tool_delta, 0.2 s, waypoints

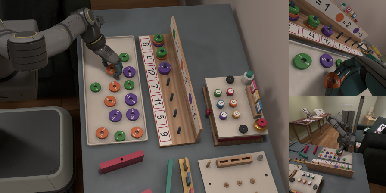R -44 1190 815, -1 100 0, 81 0 -59, 33, tips 13 17 104, 18 63 105, 3 62 105. Base. Camera 1226, 5 86 51, 100 -6 0

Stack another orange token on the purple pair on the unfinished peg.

R551562454500500500486t501509498i500491499m500499499 B501501500
